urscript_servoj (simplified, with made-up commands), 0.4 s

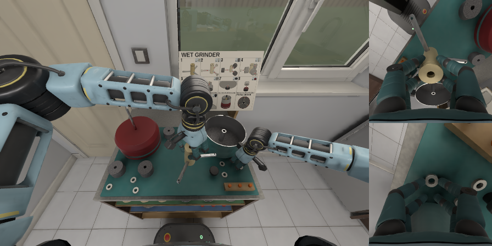R joints 75 67 -103 112 -108 65 110, 410 -279 847, 4 2 -100, -49 87 0, 22, tips 19 -17 131, 19 22 131, -19 14 130, -19 -14 130. L joints 110 14 -97 107 -72 83 132, 355 -26 1070, 0 1 -100, 75 66 1, 18, tips 19 18 130, 19 -17 130, -19 -16 130, -19 16 130. Torso joints 743. Base. Camera 133 -2 1443, 68 -1 -73, -1 -100 0
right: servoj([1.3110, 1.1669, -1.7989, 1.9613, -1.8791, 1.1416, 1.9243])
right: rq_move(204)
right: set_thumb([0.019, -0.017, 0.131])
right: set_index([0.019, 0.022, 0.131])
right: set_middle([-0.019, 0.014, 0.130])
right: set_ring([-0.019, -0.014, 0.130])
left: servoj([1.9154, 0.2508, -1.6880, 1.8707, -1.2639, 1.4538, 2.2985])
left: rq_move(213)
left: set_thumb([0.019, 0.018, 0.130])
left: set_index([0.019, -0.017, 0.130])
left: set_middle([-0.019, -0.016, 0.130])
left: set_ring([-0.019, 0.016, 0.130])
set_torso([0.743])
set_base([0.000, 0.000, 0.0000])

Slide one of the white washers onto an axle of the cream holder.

right: servoj([1.3681, 1.2166, -1.7558, 2.0365, -1.8353, 1.2251, 1.9231])
right: rq_move(239)
right: set_thumb([0.019, -0.015, 0.130])
right: set_index([0.019, 0.017, 0.130])
left: servoj([1.9179, 0.2527, -1.6857, 1.8746, -1.2622, 1.4551, 2.3009])
left: rq_move(248)
left: set_thumb([0.017, -0.007, 0.119])
left: set_index([0.023, 0.022, 0.104])
left: set_middle([-0.015, 0.021, 0.105])
left: set_ring([-0.015, -0.022, 0.105])
set_base([0.000, 0.000, -0.0002])
